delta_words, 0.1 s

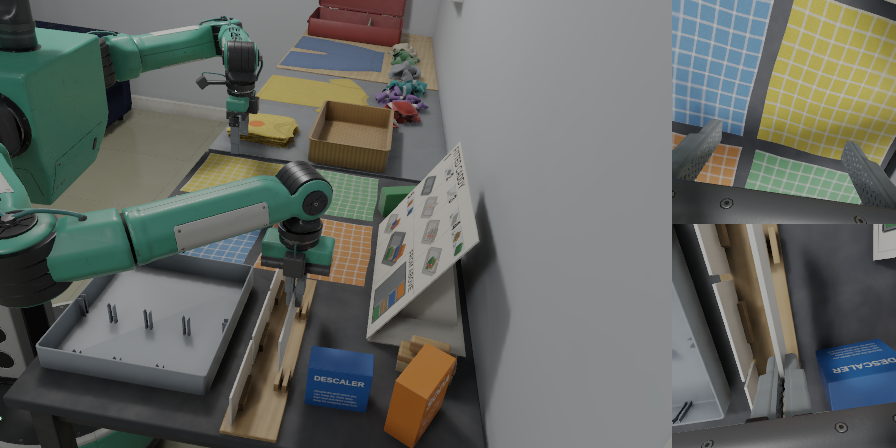R -8 586 679, 0 100 -1, 99 0 -12, 3. L -187 558 1241, 0 100 0, 4 0 100, 110. Base. Camera 1523, 6 53 84, 99 -11 0

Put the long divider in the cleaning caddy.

R left 12 up 22 away 4 ccw 5 close 3 L right 0 tipaway 0 B500500500
